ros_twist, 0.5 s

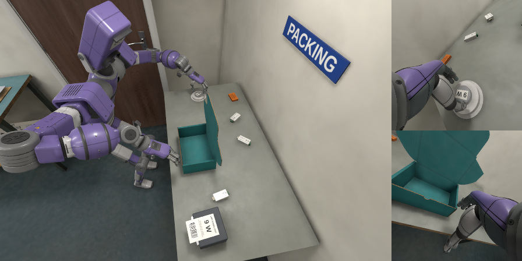R 414 -312 139, 0 0 -100, 100 0 0, 96, tips 15 -12 123, 21 106 124, 4 106 125, -13 107 122. L 514 272 55, 0 0 -100, -99 13 0, 60, tips 15 -12 124, 21 -87 125, 4 -87 125, -12 -87 122. Base. Camera 621 -700 848, -9 62 -78, 99 10 -4

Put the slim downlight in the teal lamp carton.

right_twist: {linear: {x: 0.000, y: 0.000, z: 0.000}, angular: {x: 0.00, y: 0.00, z: 0.00}}
right_gripper: {position: 0.096}
right_thumb: {thumb_x: 0.000, thumb_y: 0.000, thumb_z: 0.000}
right_index: {index_x: 0.000, index_y: 0.000, index_z: 0.000}
right_middle: {middle_x: 0.000, middle_y: 0.000, middle_z: 0.000}
right_ring: {ring_x: 0.000, ring_y: 0.000, ring_z: 0.000}
left_twist: {linear: {x: -0.001, y: 0.000, z: -0.046}, angular: {x: 0.00, y: 0.00, z: 0.00}}
left_gripper: {position: 0.063}
left_thumb: {thumb_x: 0.000, thumb_y: 0.008, thumb_z: 0.000}
left_index: {index_x: 0.000, index_y: 0.000, index_z: 0.000}
left_middle: {middle_x: 0.000, middle_y: 0.004, middle_z: 0.000}
left_ring: {ring_x: 0.000, ring_y: 0.004, ring_z: 0.000}
cmd_vel: {linear: {x: 0.000, y: 0.000}, angular: {z: 0.000}}
